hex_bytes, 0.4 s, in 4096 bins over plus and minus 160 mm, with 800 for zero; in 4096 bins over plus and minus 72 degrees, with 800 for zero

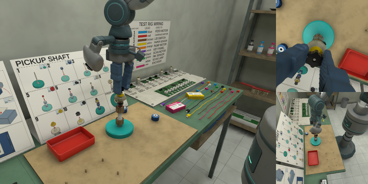R -53 263 590, -1 100 0, -60 0 -80, 24. Base. Camera 1248, 3 41 91, 100 -6 0

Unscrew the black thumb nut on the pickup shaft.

8717C47FD8037FB273CCA800800800
